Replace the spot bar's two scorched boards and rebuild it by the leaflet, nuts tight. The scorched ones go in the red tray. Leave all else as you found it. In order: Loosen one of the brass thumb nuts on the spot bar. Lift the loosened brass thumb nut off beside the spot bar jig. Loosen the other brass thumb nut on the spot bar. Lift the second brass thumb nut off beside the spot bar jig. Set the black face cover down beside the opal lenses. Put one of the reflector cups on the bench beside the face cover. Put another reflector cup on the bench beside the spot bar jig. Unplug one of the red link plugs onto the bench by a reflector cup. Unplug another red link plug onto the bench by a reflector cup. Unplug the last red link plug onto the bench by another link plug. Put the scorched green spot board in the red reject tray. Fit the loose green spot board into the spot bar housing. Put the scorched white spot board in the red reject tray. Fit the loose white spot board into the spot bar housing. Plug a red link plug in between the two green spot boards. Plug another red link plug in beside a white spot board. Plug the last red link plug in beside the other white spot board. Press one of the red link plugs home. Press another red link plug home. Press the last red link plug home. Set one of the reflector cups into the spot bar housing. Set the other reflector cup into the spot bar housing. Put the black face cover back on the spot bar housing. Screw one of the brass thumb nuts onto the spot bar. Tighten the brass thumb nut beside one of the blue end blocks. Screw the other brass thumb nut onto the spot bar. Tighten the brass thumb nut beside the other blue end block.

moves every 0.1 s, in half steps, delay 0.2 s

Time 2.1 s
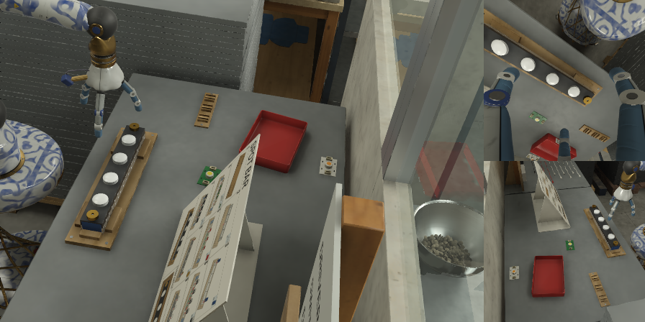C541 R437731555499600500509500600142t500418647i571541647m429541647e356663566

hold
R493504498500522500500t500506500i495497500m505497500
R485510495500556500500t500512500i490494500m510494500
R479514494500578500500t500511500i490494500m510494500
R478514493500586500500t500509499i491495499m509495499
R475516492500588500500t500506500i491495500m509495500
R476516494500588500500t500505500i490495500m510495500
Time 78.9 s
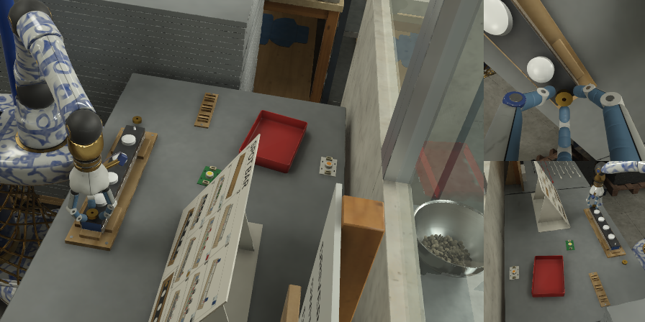C541 R436760496500600500515500401033t500476646i521512647m479512646e395674562

R500500500500606497500
R500498500499598498500
R500500500500560500500
R500500500
hold
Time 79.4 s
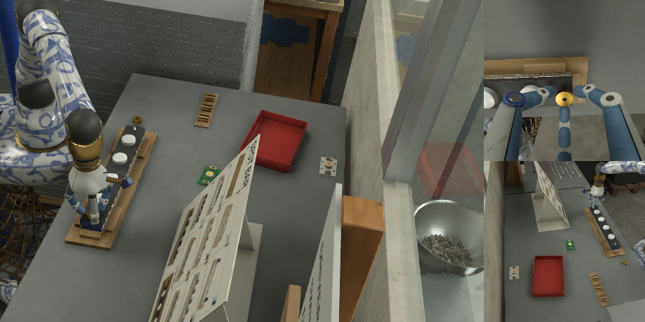C541 R436760496500600500431500428033t500476646i521512647m479512646e399673564

hold
R500500500500496500500t500504501i495497500m503498501
R500500500500494500500t500504501
Rt500505500i495497500m504498500
R500500500500494500500t500506500i495497500m505497500
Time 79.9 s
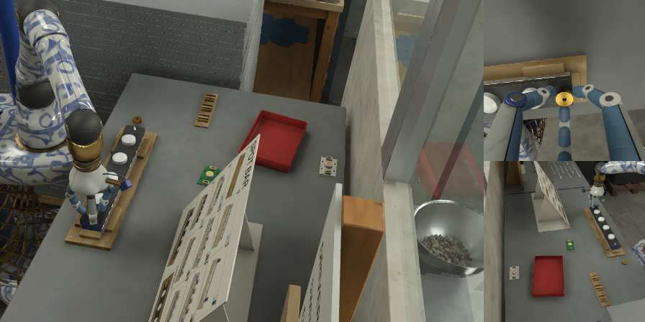C541 R436760496500600500429500429029t500477647i519511647m480512647e399673564

R500500500500478500500t500503499i498499499m502499499
R500500500500454500500t500506497i493496496m507496497
R500500500500428500500t500510495i488492493m512494494
R500500500498408501500m513494493e483500493
R500500500498398501500m513493493
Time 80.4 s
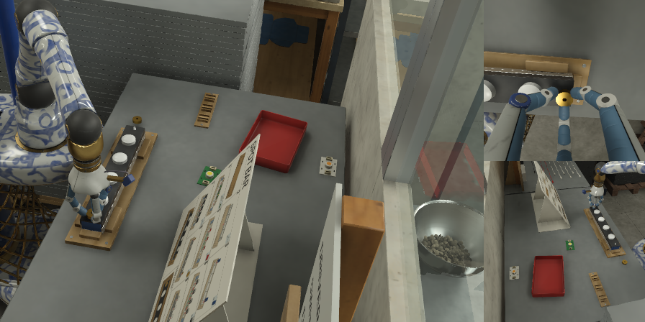C541 R436760496500600500449500414023t500481647i516510647m482510647e398673564

R500498500500396500500t500511495i487491493m515493493
R500498500500396500500t500513494i485490492m516492492
R500498500500396500500i485490491m517492491
R500498500500396503500
R500498500500396503500
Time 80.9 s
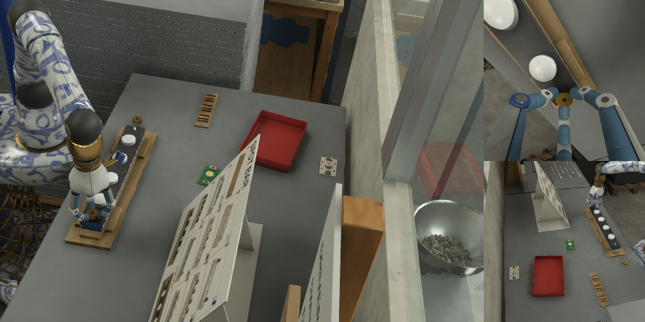C541 R436760496500600500541500409021t500481647i516509646m483509646e395673562

R500498500500396500500
R500498500500396500500e481504487
R500498500500396500500
R502498499500394500500
R502498499498396501500
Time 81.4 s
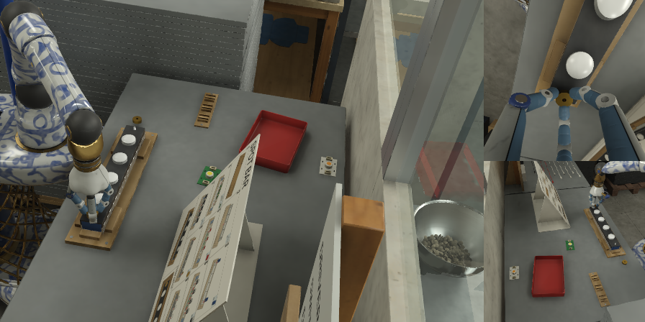C541 R436760496500600500598500483021t500481647i516508646m483509646e391674560

R500498500498396501500
R500498500500394500500
R500498500500396500500
R500498500500396500500
R500496500498396501500i483493491e478506487
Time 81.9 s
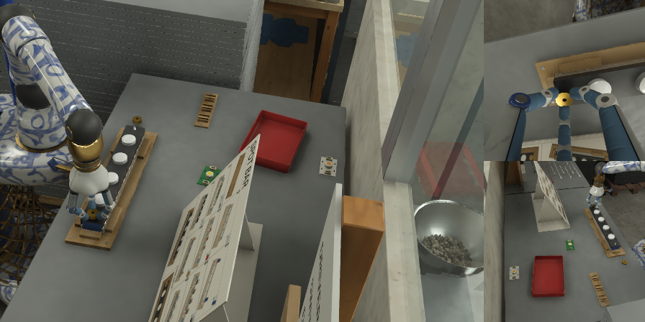C541 R436760496500600500569500572021t500481647i516508646m484510646e388675557

R500496500498398501500
R498496501500404500500
R501498502500440500500
R500500500500478500500m515490491
hold
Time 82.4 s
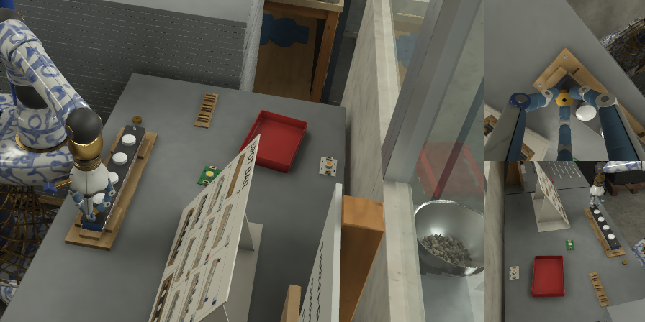C541 R436759496500600500491500600021t500481646i516508646m484510646e383676554

R500500500500500500500
R500496500
R500484500
R500472497500506500500
R497474487500532500500
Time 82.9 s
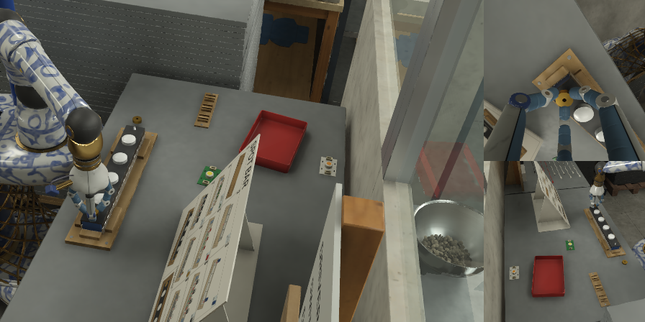C541 R436759496500600500481500598021t500481646i516508646m484510646e382677554

R495484475500562500500i483494491
R495494470502584499500
R495500467502598499500
R494506468500604500500
R494508468500604500500
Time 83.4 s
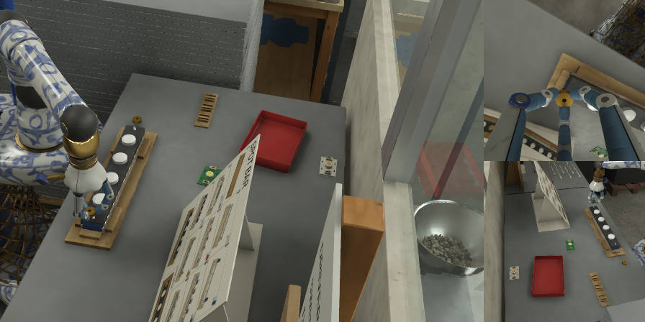C541 R435754491500600500531500595021t500482646i515509646m483510646e385677554

R494508468500604500500e514512483
R495510470500604500500e514514483
R495512470499604498500
R495512470499604498500
R495514470500606500500
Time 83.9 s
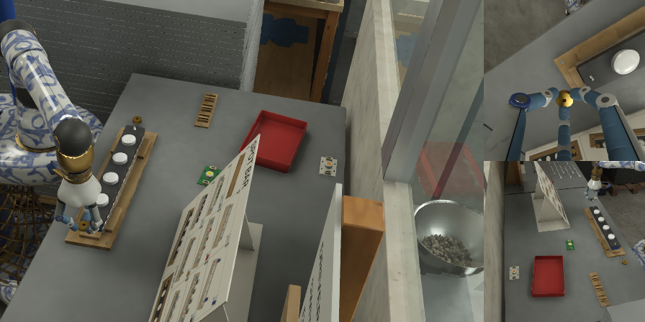C541 R434757482500600500596500528021t500482646i515509646m483510646e390680550

R495516473500604500500
R496518474499604498500
R496520477499604498500
R496526480500604500500
R498528483500600500500i485492492m517491491
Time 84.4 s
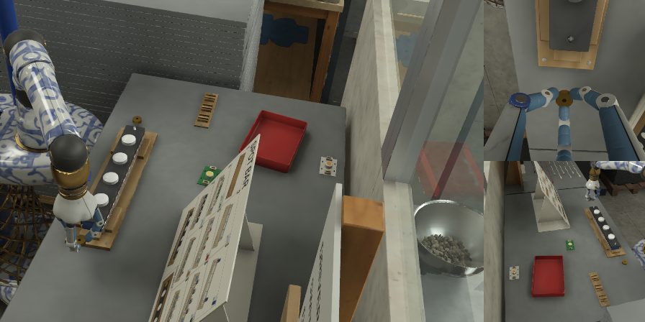C541 R433761474500600500577500436021t500482646i515509646m483510646e395684546

R498534489499580498500
R498542494499556498500
R499538498500528500500e499508490
R500530500
R500516500
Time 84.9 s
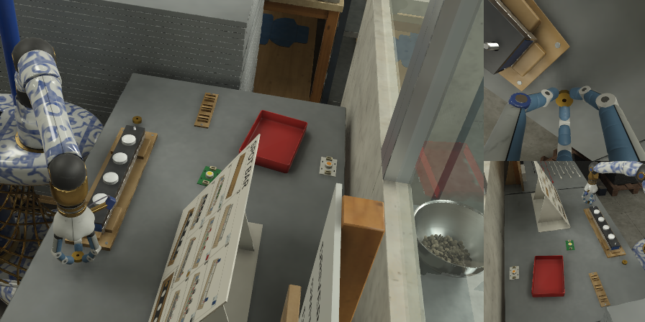C541 R432771471500600500515500401021t500482646i515509646m483510646e400688544

hold
R500500500
hold
Rt500510496i488495495m513493494
Rt500503498i496498498m504497498
R500500500t500499500i501500500m499500500
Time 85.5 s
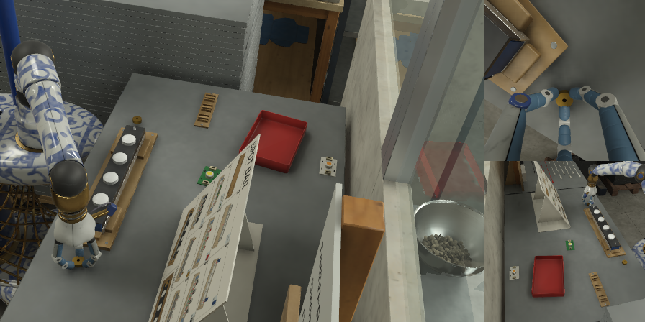C541 R432774471500600500513500401021t500482646i515509646m483510646e400689542

Rt500499500i501500500m499500500
R500500500500502500500t500498500i501501500m499501500
R500498500t500498500i501501500m498501500
R500494500t500494500i505503500m495503500
R500480500t500489500i510506500m491505500
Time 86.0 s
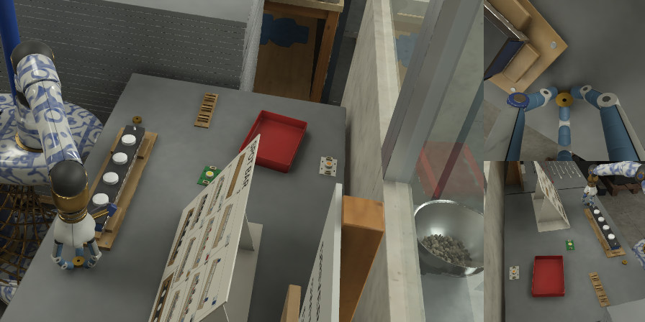C541 R432774471500600500512500401026t500479647i518510647m481511647e400689542

R500466503t500485500i514508500m487507500
R500450506t500483500i516509500m485509500
R502440509500498500500t500483500i516510500m483509500
R505442522500488500500t500483500i516510500m483510500
R508452540500474500500t500483500i516510500m483510500
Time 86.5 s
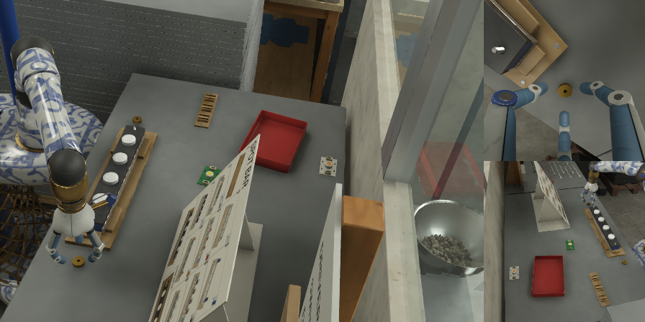C541 R432765472500600500513500401062t500460647i533519647m466520647e400687544

R511464562500462500500t500485500i514508500m486508500
R514472580501456502500
R518482595501448502500
R521490604503444500500
R520494609503442500500
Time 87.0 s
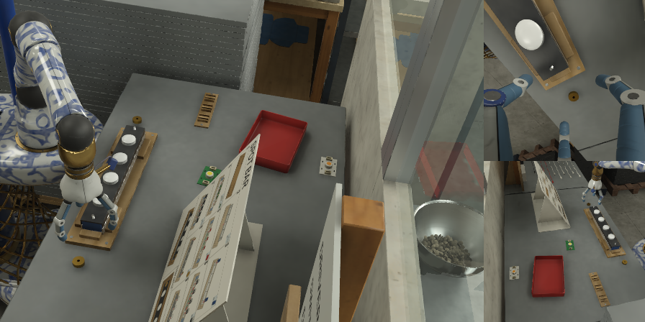C541 R435755487500600499542499409109t500438647i553531647m445531647e397677556

R521494611501440502500
R523496610501440502500
R522496608503442500500
R519496602503444500500
R518498595501450502500
